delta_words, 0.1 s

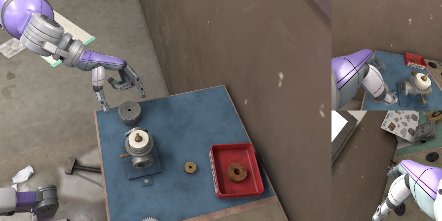R 17 340 -70, 74 29 61, 50 36 -79, 96, tips 15 -12 123, 21 106 124, 4 106 125, -13 107 122. L -95 517 365, 35 70 -62, -87 0 -49, 50, tips 15 -2 124, 15 -92 125, 6 -43 74, -10 -40 66. Camera 611, 0 84 55, 100 -1 0

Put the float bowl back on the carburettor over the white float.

R down 1 tipaway 0 L left 12 down 22 away 35 tipnear 1 ccw 2 open 1t500501500i500500500m500500500r500500500
